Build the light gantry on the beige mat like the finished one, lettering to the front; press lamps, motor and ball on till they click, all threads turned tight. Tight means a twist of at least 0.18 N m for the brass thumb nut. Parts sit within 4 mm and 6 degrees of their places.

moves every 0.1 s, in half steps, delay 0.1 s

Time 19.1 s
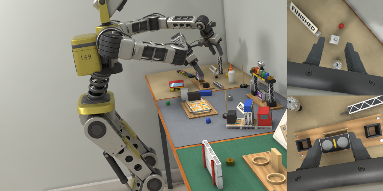C516 R560620717545589503507500400051e524574644 L590605756537588529562500421041e507551774

R502522501 L510536507
R500520500 L508536506
R500518500 L508530506
R500516500 L505524504
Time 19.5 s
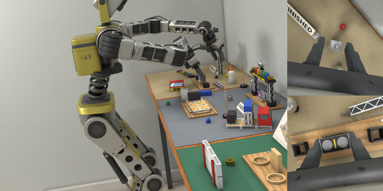C516 R561624717545589503508500400051e524576644 L592613757536589528561500421041e508555773

L503512502
hold
hold
R500502500500500500511 L500500500500500500474
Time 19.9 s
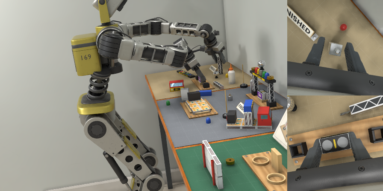C516 R561626717545589503508500400051e523576644 L593616758536589528561500421041e508556772

hold
hold
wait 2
L499500502500498500497
hold
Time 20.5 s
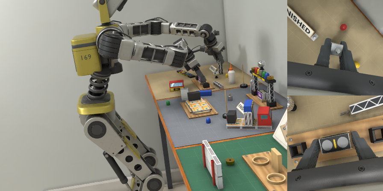C516 R561626717545589503508500400062e523577644 L593616758536589528561500421018e508556772

hold
hold
R496486499 L500490500
R490470497 L498476499500502500500
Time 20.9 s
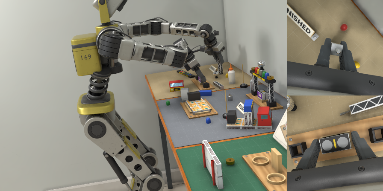C516 R561626717545589503508500400062e523577644 L593616758536589528562500421017e508556772

R486446492500504500500 L489458492500512500500
R482428481501510498500e518466486 L473448482500522500500
R483422455500516497500e526458469 L450452473500526500500
R489428427500522497497e531454446 L431462466500526500500
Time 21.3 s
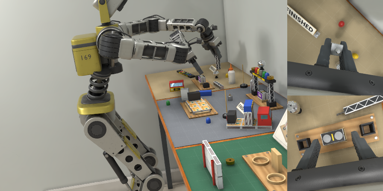C516 R558615715546589502504500400062e526572642 L590609756538589525555500416017e506553776

R497442408500524497500e531450431 L421474461499526502500
R499456397498524499497e527446423 L418482459499526502500
R501468391498524499500e522438414 L417488458500524500500
R503476390498522499497e514432411 L418492456500524500500
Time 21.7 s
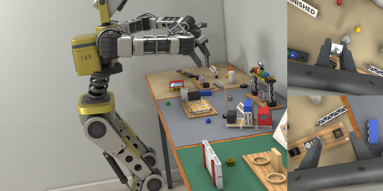C516 R556601694548588494486501401056e532561628 L572602747543589516535500406017e496550785

R502480387498522499500e507442408 L423500460499526502500
R503484385498524499497e497452408 L431508466499526502500
R503490385498524499500e489458412 L454514475499526502500
R503492385498524499500 L476516485500524500500e479502512
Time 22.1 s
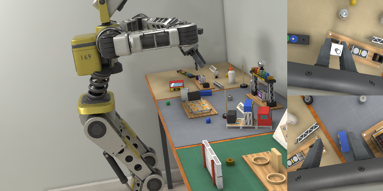C516 R557597673548587487472501404050e534549608 L557602740545589509519500402017e487550791

R502494387498524499500 L490512493500516500500
R502494387497524498500
R500496386497522498500
R500498386497522498497
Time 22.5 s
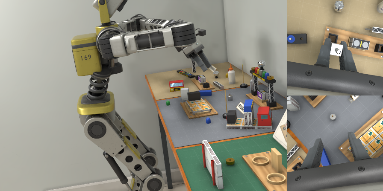C516 R557595645546586476453500411050e529546588 L554604737546589503507500400017e484550792

R499498387498524499500
R498500389498524499500
R498502389497522498500
R496504388497522498500e437500431
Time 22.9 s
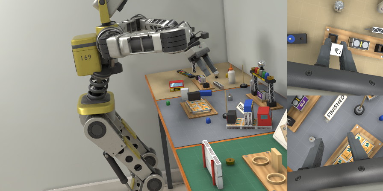C516 R557595620542585468439500421047e518547570 L554604738546589503507500400017e484550792

R496504388497522498500
R496504388497522498500
R495506389498522499500
R494506388498524499500
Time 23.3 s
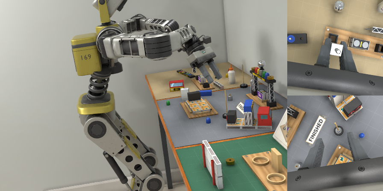C516 R556596596538583460427500432047e504548556 L554604738546589503507500400017e484550792

R494508388497524498500
R493510390497522498500 L500500500
R490510390497522498500
R490510390497522498500
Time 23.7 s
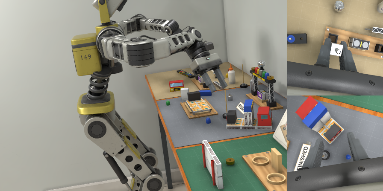C516 R555598571531582453416500446047e489550547 L554604738546589503507500400017e484550792

R488512389496522499500
R488514389496522499500
R489516392497522498500
R486518392497522498500
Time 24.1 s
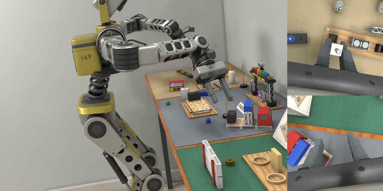C516 R553600550524581447409500458047e477551543 L554604738546589503507500400017e484550792

R483520392497522500500
R483522392497524500500
R483526395497524498500
R482532397497522498500
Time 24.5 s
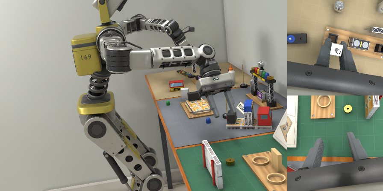C516 R549606523514580441403500477047e472551542 L554604738546589503507500400017e484550792

R482540407496522499500
R484546421496522499500
R490542450497518500500
R492534477497512500500
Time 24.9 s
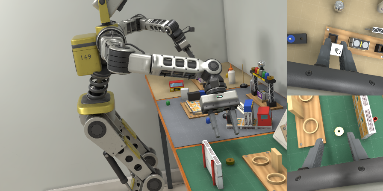C516 R545614504504578438400500494047e473552542 L554604738546589503507500400017e484550792

R498518493
R500506500
hold
hold
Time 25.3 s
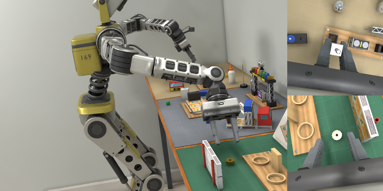C516 R545618502502577437400500497047e475553543 L554604738546589503507500400017e484550792

hold
hold
L507502500
L516504502
L523512502
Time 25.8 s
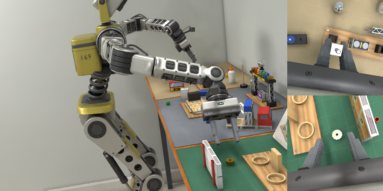C516 R545618503502577437400500497047e475553543 L555604738546589503507500400017e485550792

L524520501
L514526501502498501500
L504526501
L500526500500500500500
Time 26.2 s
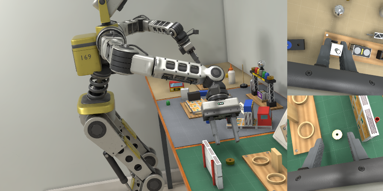C516 R545618503502577437400500497047e475553543 L559609738545589504508500400017e488552790

L500526500
L500522500
L500518500
hold
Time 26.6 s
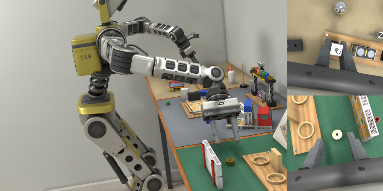C516 R545618503502577437400500497047e475553543 L559613738545589504508500400017e488554790

hold
hold
L500502500500500500511
hold
hold
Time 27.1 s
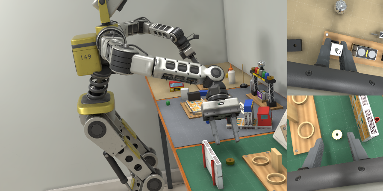C516 R545618503502577437400500497047e475553543 L559614738545589504508500400017e488554790

hold
L497492500
L493480500
L488462499
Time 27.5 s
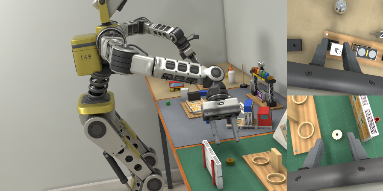C516 R545618503502577437400500497047e475553543 L559614738545589504508500400029e488554790

L484448498
L484442498500508500500
L486446495501522498500
L494452488501532496500
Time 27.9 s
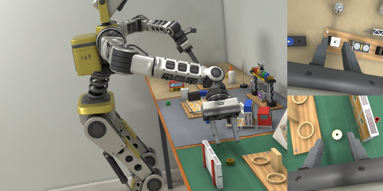C516 R545618503502577437400500497047e475553543 L556604737546589503506500400029e485551792

L498456479498536496500
L509462472498536496496
L519474464500536497500e512484494
L525486459500536497500e525492486
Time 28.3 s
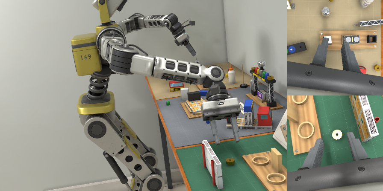C516 R545618503502577437400500497047e475553543 L556594733547587490480500402025e482548793

L528496459498534496500e525500486
L530506460498534496500
L530512463498536496500
L529516462497536498500
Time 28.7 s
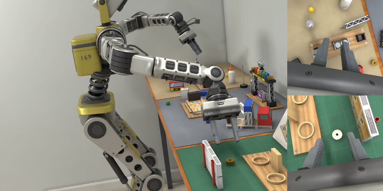C516 R545618503502577437400500497047e475553542 L562593725545586478455500411025e488547790

L528518463497536498500
L528520466498536496500
L527524468498534496500
L524528468497534498500
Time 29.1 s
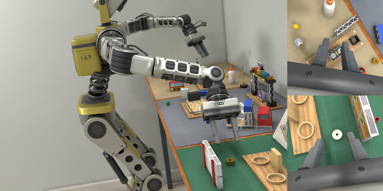C516 R545618503502577437400500497047e475553542 L568597717539585464433500426025e494550786

L523532470497536498500
L520534473497536498500
L516536475497536498500
L513540480497536498500
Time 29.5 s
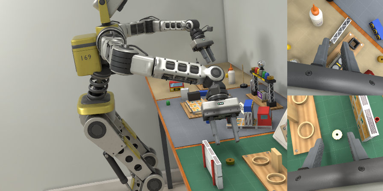C516 R545618503502577437400500497047e475553542 L573604710529583453416499446025e500555781

L509544484497536498500
L506540489497536498500
L499534494497536498500
L497524498497526498500
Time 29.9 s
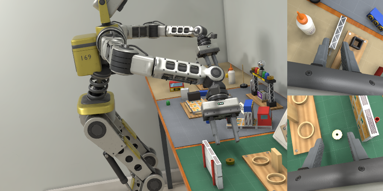C516 R545618503502577437400500497047e475553542 L575613706516582445404499471025e505562775

L498512499498512499500
hold
hold
L501508496500502500500
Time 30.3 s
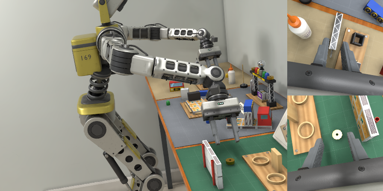C516 R545618503502577437400500497047e475553542 L575616706510581442402500483025e506565773

L502520491
L502538484502502501500
L502548481
L502548481500502500500
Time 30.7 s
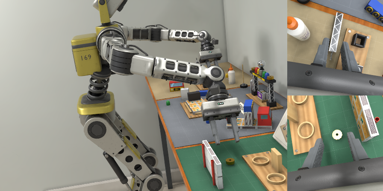C516 R545618503502577437400500497047e475553542 L575620704509581442401500484025e508567771

L504540485
L502530487
L502524491
L501512496
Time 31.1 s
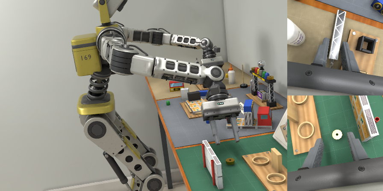C516 R545618503502577437400500497047e475553542 L575629701508581442401499485025e509571767

L501504498
hold
hold
L500500500500500500490
hold
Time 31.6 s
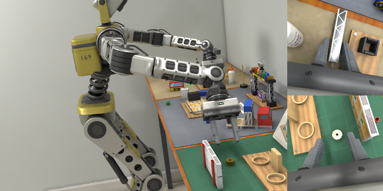C516 R545618503502577437400500497047e475553542 L576631700508581442401500485025e509572766

hold
hold
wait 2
L500486500500500500497e498486506
L500474500503502500500
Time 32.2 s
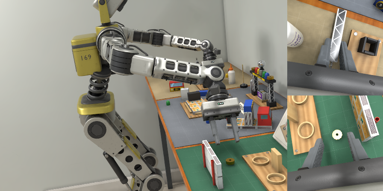C516 R545618503502577437400500497047e475553542 L576631700508581442401500485017e509572766

L499470502510510500500
L495476504520522503500
L496476505526526502500
L498478503526528499500
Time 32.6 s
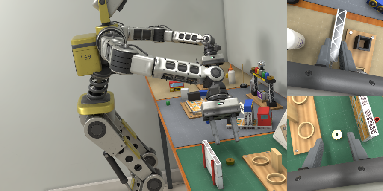C516 R545618503502577437400500497047e475553543 L575625700502587450400500495017e512567765

L498478503527528498500
L499478502527526498500
L499478502525526496500
L499478502525528496500
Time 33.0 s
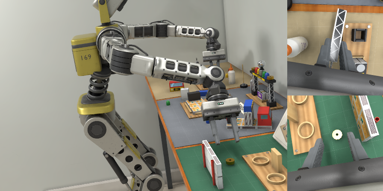C516 R545618503502577437400500497047e475553543 L575620701495595469401500516017e517560758

L500476500526528495500
L501476498526526492500
L502478497524526491500
L501478496523528490500
